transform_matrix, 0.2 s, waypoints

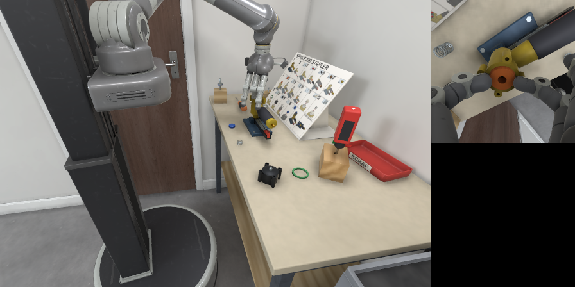R 537 117 965, 1 1 -100, -68 -73 -1, 29, tips 0 -28 159, 30 95 176, 0 24 160, -30 95 176. Base. Camera 124 -681 1295, 22 81 -54, 96 -28 -1
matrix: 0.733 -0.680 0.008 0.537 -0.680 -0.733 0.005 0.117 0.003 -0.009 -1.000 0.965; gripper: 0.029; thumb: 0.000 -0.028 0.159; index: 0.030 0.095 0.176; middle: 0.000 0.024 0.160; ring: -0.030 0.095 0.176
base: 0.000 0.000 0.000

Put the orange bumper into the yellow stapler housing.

matrix: 0.732 -0.681 0.005 0.537 -0.681 -0.732 0.002 0.117 0.002 -0.005 -1.000 0.965; gripper: 0.014; thumb: 0.000 -0.019 0.155; index: 0.030 0.094 0.176; middle: 0.000 0.011 0.155
